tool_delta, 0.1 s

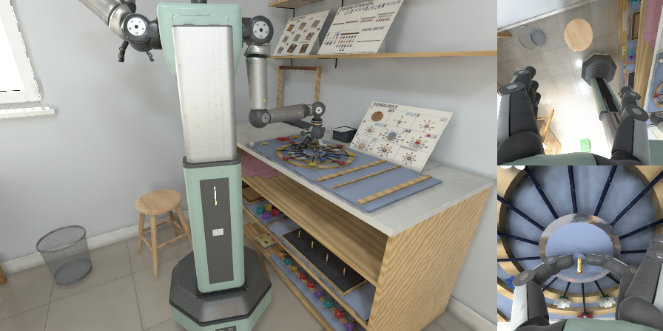R 351 480 1340, 0 100 -1, -48 1 88, 15, tips 0 -18 128, 23 101 130, 0 15 130, -23 103 129. L -577 -7 1446, 0 100 0, 98 0 19, 126, tips 0 76 145, 23 -74 147, 0 -74 147, -23 -74 147. Base. Camera 1308, -1 38 92, 100 2 0

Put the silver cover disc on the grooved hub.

R500500500500500500498t500501500i500501499m500499500r500501499 L500500500500500500500 B500500500
